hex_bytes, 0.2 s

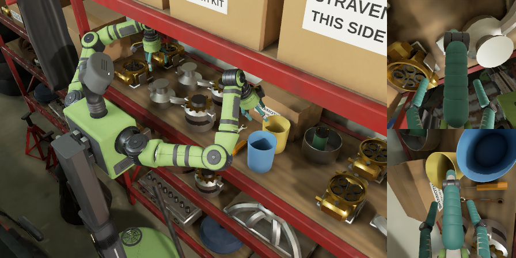R 214 907 1049, 48 87 15, -41 37 -84, 68. L -240 963 1526, 0 100 0, 71 0 -70, 102. Camera 1120, -3 68 73, 100 5 0

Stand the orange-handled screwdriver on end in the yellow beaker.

5C58FF85770A7476D2551800800800800800800000
